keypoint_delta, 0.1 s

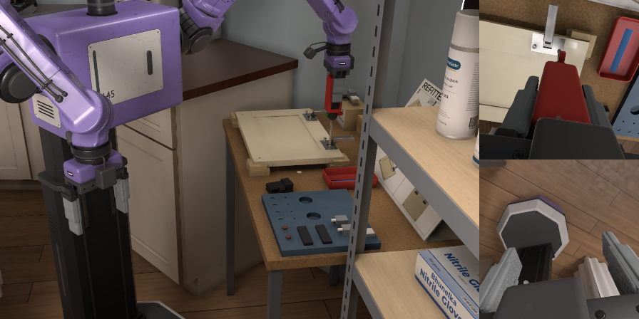R -260 568 915, 0 100 0, -67 0 -74, 94. L 278 554 1560, 1 100 1, 15 1 -99, 46. Base. Camera 1548, 0 44 90, 100 -1 0

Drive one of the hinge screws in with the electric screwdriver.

R502500501499499499499499499 L501509501497499508500500488 B500500500
